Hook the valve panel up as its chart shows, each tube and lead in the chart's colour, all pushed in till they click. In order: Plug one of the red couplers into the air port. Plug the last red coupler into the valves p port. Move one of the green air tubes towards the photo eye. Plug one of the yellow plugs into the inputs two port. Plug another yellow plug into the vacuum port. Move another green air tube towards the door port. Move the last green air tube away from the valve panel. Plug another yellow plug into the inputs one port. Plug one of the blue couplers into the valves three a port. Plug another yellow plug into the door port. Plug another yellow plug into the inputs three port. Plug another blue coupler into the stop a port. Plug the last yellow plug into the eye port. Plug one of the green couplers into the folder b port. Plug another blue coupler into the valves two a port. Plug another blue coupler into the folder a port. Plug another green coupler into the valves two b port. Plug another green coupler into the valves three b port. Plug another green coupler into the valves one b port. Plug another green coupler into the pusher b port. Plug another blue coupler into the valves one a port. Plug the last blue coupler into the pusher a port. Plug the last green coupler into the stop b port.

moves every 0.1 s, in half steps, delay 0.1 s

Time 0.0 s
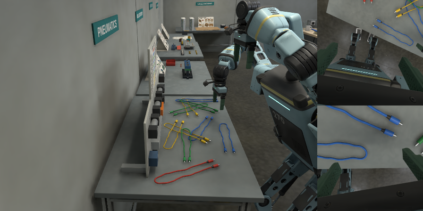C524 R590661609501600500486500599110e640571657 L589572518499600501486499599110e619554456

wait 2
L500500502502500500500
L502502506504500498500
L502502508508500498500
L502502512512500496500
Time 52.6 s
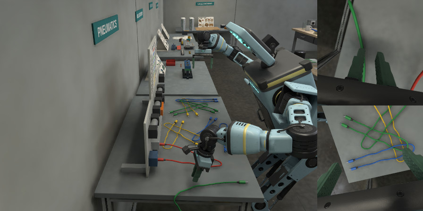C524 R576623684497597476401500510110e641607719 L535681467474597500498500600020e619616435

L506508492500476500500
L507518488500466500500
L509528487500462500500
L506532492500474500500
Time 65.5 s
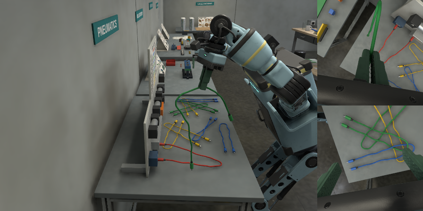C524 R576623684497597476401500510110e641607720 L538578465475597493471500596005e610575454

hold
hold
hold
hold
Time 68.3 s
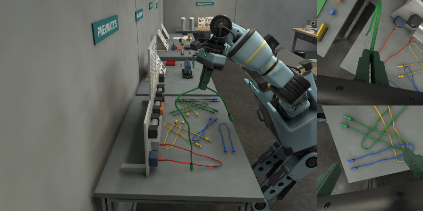C524 R576623684497597476401500510110e641607720 L538578465475597493471500596005e610575454

hold
hold
hold
hold
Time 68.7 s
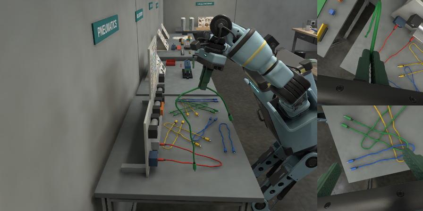C524 R576623684497597476401500510110e641607720 L538578465475597493471500596005e610575454

hold
hold
hold
L508502504500502502500
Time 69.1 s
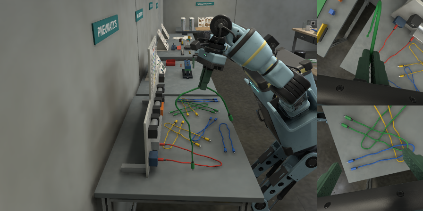C524 R576623684497597476401500510110e641607720 L538578465475597493471500596005e610575454

L521506509498504504500
L539512518497506510500
L558518525497508514500
L568522528499510514500
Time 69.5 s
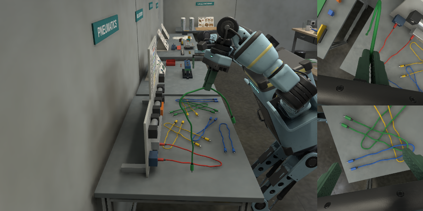C524 R575623684497597476401500510110e641607720 L544580468469595491474500597005e614577450

L574524532499512514500
L574528532499512514500
L574532530499512512500
L570542528498514508500e530556470
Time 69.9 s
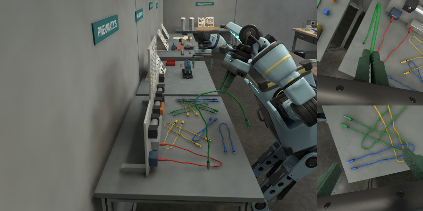C524 R576623684497597476401500510110e641607720 L560586474458590493482500598005e623588440

L564550524500516504500e523556477
L547556517500514500500e521556479
L527560512500512498500e521548483
L500566508500510498500e517542487
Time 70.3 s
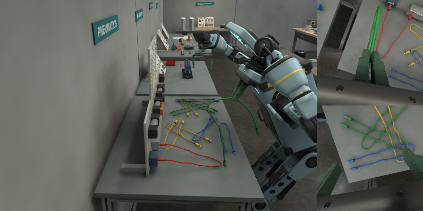C524 R576623684497597476401500510110e641607720 L572597478454589496493500600005e629600434

L476568505500508498500e512534491
L460568500
L452568497502502498500
L448568493502502496500
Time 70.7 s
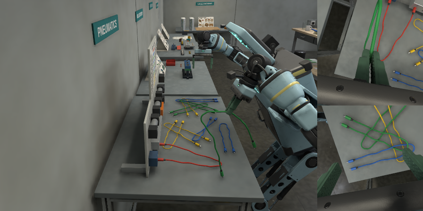C524 R576623684497597476401500510110e641607719 L566612479455589499497500600005e632608432

L447566491500502494500
L447564489500500494500
L445564489500500494500
L445566489500500494500
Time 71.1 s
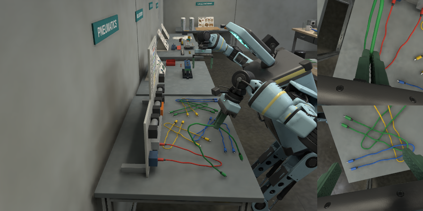C524 R576623684497597476401500510110e641607719 L554627477460591500498500600005e630610432

L447566491500500494500
L451568489500500494500
L455568489500500492500
L457570486500500492500
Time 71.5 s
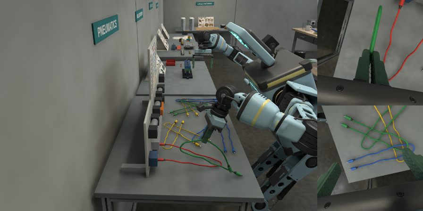C524 R576623684497597476401500510110e641607719 L543642475465594500499500600005e625612433

L461574486500500492500
L463576486500500492500e474504508
L463574488502500494500
L467574488502500494500
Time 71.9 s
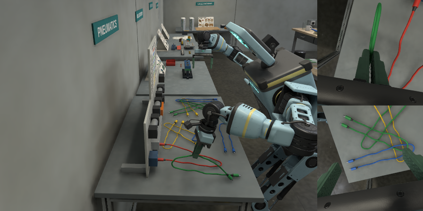C524 R576623684497597476401500510110e641607719 L534658472471596499499500600005e619614435

L473580490500500494500
L477580491
L482580493
L486576495
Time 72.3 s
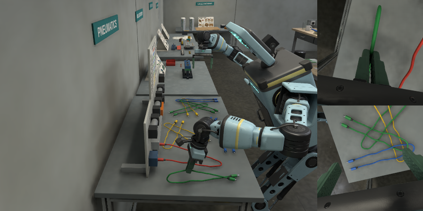C524 R576623684497597476401500510110e641607719 L528676470474597500499500600005e614617438

L490568497
L494550498
L496532498500500500515e492502504
L496514498
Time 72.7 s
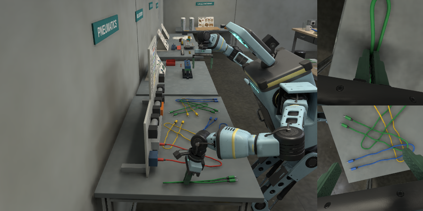C524 R576623684497597476401500510110e641607719 L526688469474597500498500600005e611621439

L498508502
hold
L498506504
L498498504
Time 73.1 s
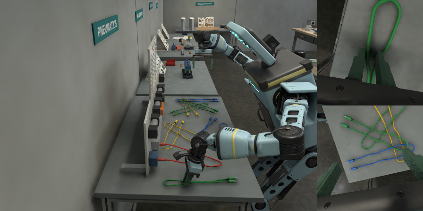C524 R576623684497597476401500510110e641607719 L526689469474596500498500600019e611620439

L498486504
L498464504
L500450502
L502466500
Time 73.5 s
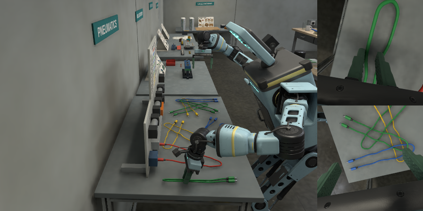C524 R576623684497597476401500510110e641607720 L526683469474596500499500600020e611620439

L500488500
hold
hold
R497510488498496500460 L500484500500500500506
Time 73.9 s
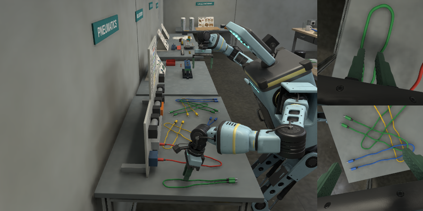C524 R576623684497597476401500510110e641607720 L526681469474597500499500600020e611619439

R492524474496492500460 L500462500
R485546451492486500460 L502432500500502500500
R480564431488480501460 L504406502500506500500
R477578417486476499460 L514392503500520500500e510472495
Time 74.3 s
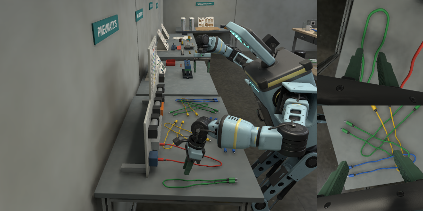C524 R573630676499596471400500502073e640608719 L526670469474596500500500600026e612617439

R475584409484474499460 L526396506500536498500e516470493
R472586405484472499500 L541412512500552498500
R473586407484472499500 L551430515500566500500
R475590409484474497500e441520477 L555444515500572500500
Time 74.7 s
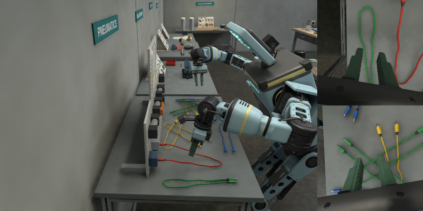C524 R568649656508592461402500482026e631611717 L533648471475597508531500595026e616612437

R475596415484476497500e434524470 L557450515498574498500
R478600433488482497500e448532475 L557450515498576498500
R485600453492486498500e461536478 L559450517500576498500
R493574476 L559450519500576500500
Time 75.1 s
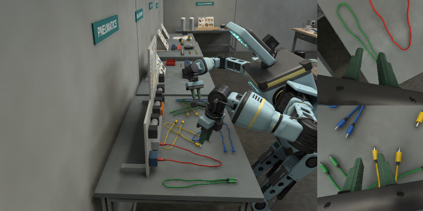C524 R563670640517587454406501466026e617617711 L546637474484597519577500564026e621611435

R498544492 L557452517500574500500
R498518500 L553454513500568498500
R498506500500500500500 L547460511498560498500
L533472510498544500500
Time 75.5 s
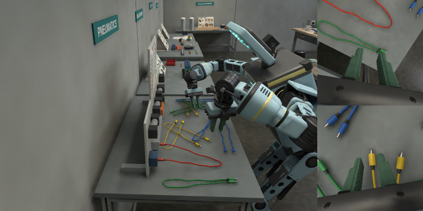C524 R563678638518587454407500464026e614621709 L558627477496597524599500515026e623609434

L518484507500528500500
L508492504
hold
L500500500500500500500
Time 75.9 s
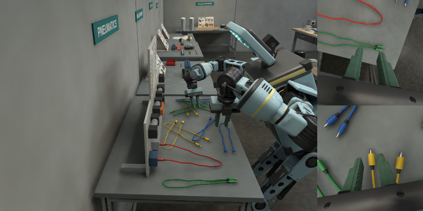C524 R562678638518587454407500464026e614621709 L562623478500597524600500497026e622608435

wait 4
R500500502
hold
hold
hold
R502506498500508500500
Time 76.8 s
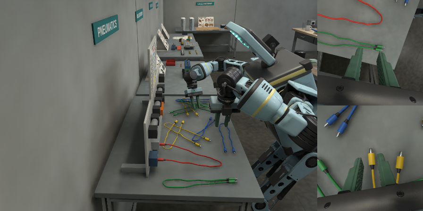C524 R562678638518587454407500464026e614621709 L562623478500597524600500498026e622608435

R504514496498516500500
R504526498498514500500
R502536498500510500500
R500542498
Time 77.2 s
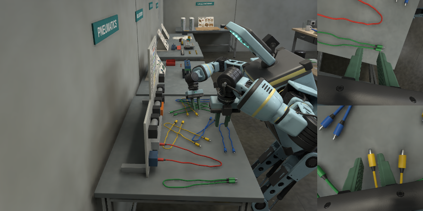C524 R563682638514586452404500473026e616623711 L562623478500597524600500498026e622608435

R500542500
R500532500
R500518500
hold
